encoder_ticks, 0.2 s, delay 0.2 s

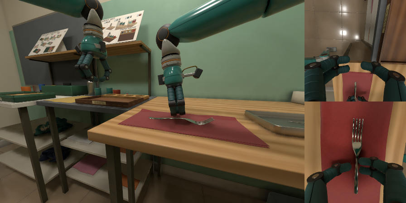R joints 131 26 -90 77 104 -90 -109, 496 50 22, -6 -18 -98, -99 -10 7, 15, tips 0 -17 129, 12 15 130, -12 15 131. L joints 147 96 -107 109 -71 88 39, 477 344 124, 0 1 -100, 100 -1 0, 22, tips 0 20 129, 12 -19 131, -12 -19 131. Torso joints 324. Base. Camera 176 30 121, 93 31 -18, 32 -95 0
3537,2340,1023,2920,3233,1021,809,15,0,-17,129,12,15,130,-12,15,131,3719,3144,829,3290,1238,3046,2489,22,0,20,129,12,-19,131,-12,-19,131,324,0,0,2048

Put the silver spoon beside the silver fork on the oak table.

3554,2423,1061,3018,3226,1059,894,15,0,-17,129,12,15,130,-12,16,131,3719,3144,828,3290,1238,3046,2489,22,0,21,129,12,-19,131,-12,-19,131,325,0,0,2048
